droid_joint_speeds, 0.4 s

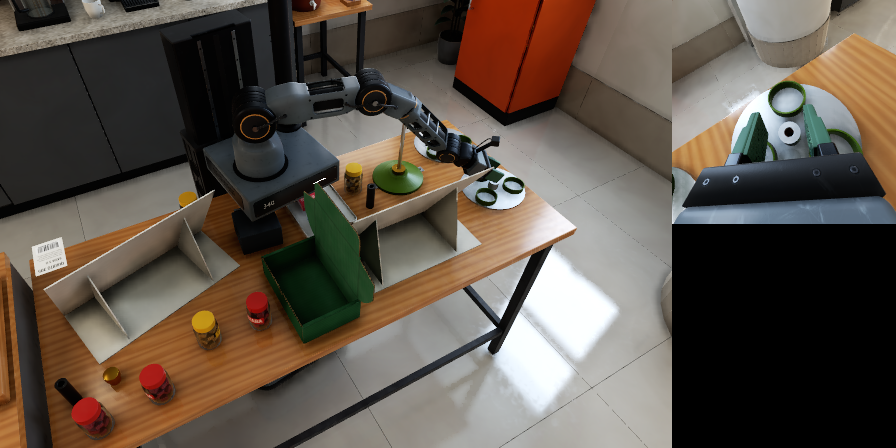R joints -64 77 60 -150 20 -23, 407 646 871, 53 70 -47, 80 -60 1, 46. Torso joints 580. Base. Camera 1053 -457 1864, -55 41 -73, 59 81 0

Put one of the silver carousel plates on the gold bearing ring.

[0.01, 0.18, -0.23, 0.11, -0.04, -0.10, 0.51, 0.000, 0.000, 0.000, 0.000]
